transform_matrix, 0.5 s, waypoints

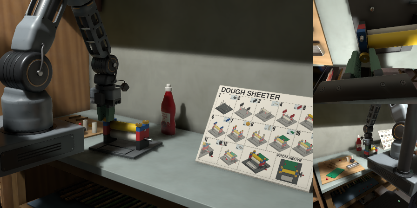R 386 27 108, 0 0 -100, 24 -97 0, 22. Base. Camera -605 -1067 483, 74 64 -22, 66 -75 0
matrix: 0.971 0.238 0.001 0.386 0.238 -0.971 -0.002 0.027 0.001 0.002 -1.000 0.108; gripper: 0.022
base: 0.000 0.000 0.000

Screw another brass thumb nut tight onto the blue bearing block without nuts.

matrix: 0.939 0.343 0.002 0.387 0.343 -0.939 -0.001 0.027 0.001 0.002 -1.000 0.109; gripper: 0.037
base: 0.000 0.000 0.001
